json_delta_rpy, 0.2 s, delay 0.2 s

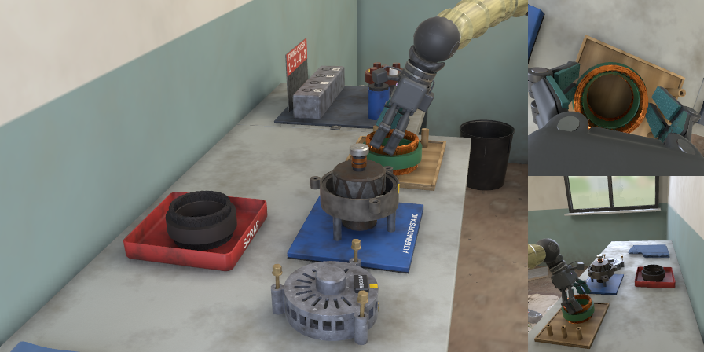R 650 -391 830, 41 -12 -91, -27 -96 0, 109. Camera 893 836 1318, 1 -91 -41, -100 2 -6

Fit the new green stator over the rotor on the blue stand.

{"arm": {"position": {"x": 0.2, "y": -0.4, "z": 24.1}, "grip": 0.85}}
